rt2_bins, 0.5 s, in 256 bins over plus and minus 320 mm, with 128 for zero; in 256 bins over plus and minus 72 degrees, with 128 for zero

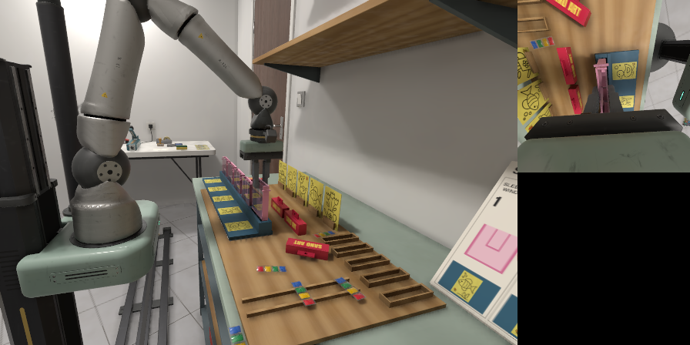R 427 11 146, 0 0 -100, -100 -5 0, 16. Base. Camera 219 -665 364, 28 93 -26, 96 -28 3

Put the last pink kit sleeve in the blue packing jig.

0 127 128 124 128 128 128 237 128 128 128
